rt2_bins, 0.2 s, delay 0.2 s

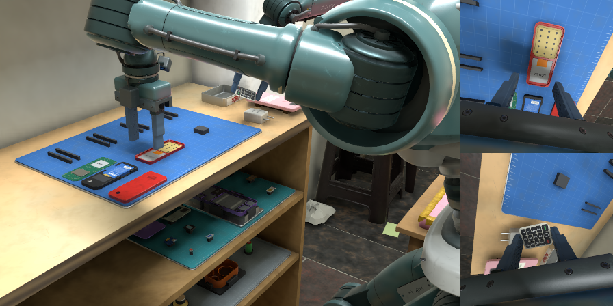R 471 -173 90, 39 -1 -92, 78 54 33, 47. L 534 95 48, 0 0 -100, -100 5 0, 58. Base. Camera -154 793 458, 52 -75 -41, -82 -57 1

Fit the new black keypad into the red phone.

0 128 128 128 128 128 128 151 127 127 128 128 128 128 120 128 128 128
